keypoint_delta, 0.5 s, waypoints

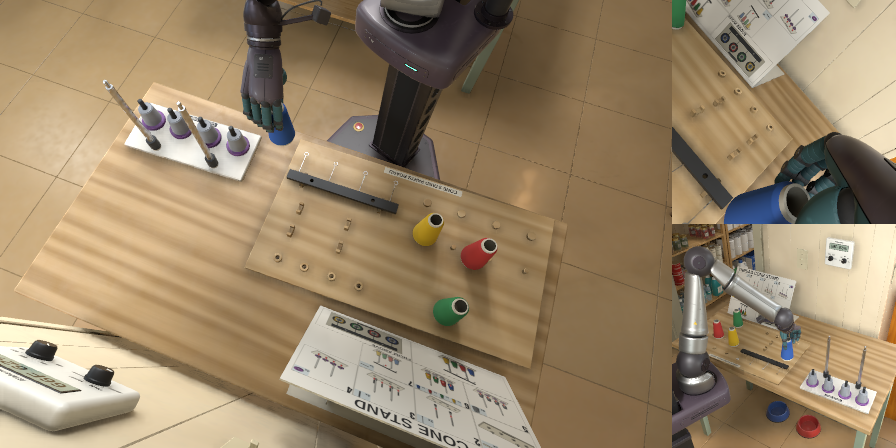R -104 665 477, 0 100 0, -6 0 -100, 37, tips 15 20 124, 21 73 126, 4 72 126, -12 65 122, -28 68 109. Base. Camera 871, 2 94 34, 100 -2 0

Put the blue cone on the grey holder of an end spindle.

R379510537499499485498499514t501514497i500490498m500495499r500500500l500501500 B500500500
